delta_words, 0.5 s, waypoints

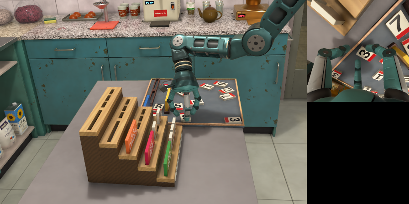R 78 598 1054, 0 100 -9, -6 9 99, 46, tips 0 -31 153, 27 16 153, -27 15 152. Base. Camera 644, -3 46 89, 100 6 0

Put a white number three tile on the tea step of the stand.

R right 3 down 23 cw 1 open 1t500500500i500499500m500500500 B500500500
